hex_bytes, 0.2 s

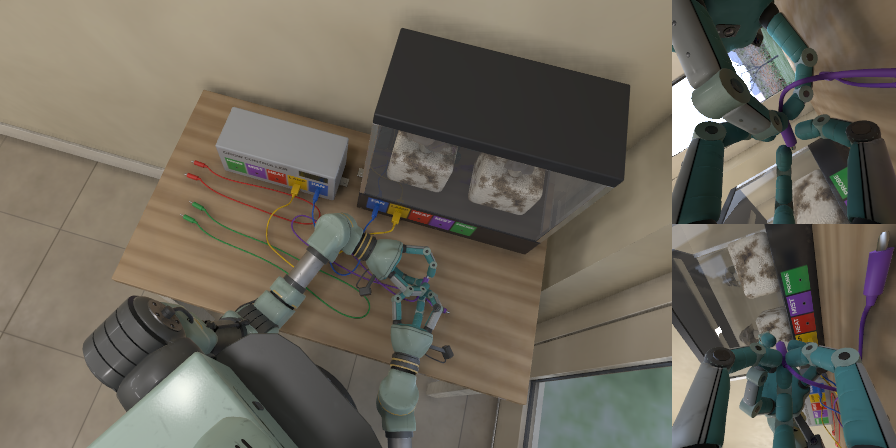R 226 1010 248, 28 -3 96, -66 72 21, 6, tips 0 -11 133, 9 6 134, -10 6 134. L 243 1002 261, 88 18 -44, -16 98 7, 23, tips 0 22 132, 15 -9 131, -16 -9 131. Base. Camera 1101, 3 93 37, 100 -4 0

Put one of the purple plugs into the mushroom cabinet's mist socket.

800800800800800800FFF800800800800800800800800800800800800800800800CD68007EA8018137F6808800800800800800800
